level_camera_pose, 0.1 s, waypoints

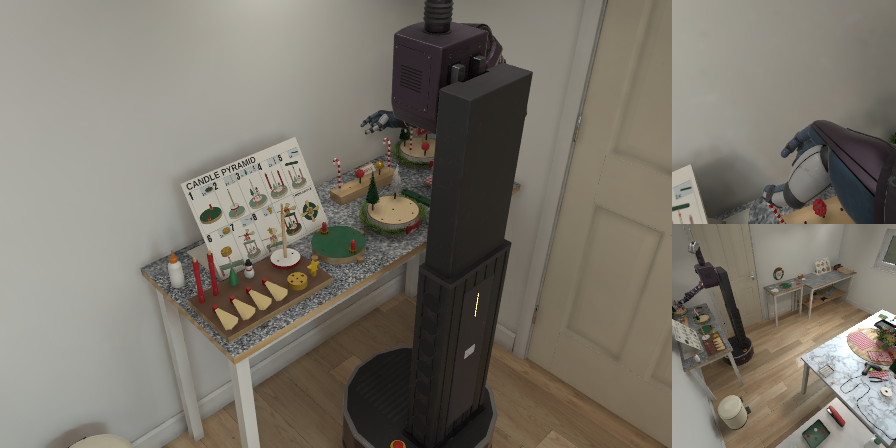R 85 899 1854, -86 47 -20, -22 1 98, 25, tips 13 13 105, 13 66 105, 6 36 62, -8 34 55, -18 33 50. Base. Camera 1949, -1 57 82, 100 1 0
R521725713414547480478501598025t500500500i500500500m500500500r500500500l500500500 B500500500

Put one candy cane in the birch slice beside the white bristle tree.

R520726715415548479476502597033t500495500i500505500l500500499
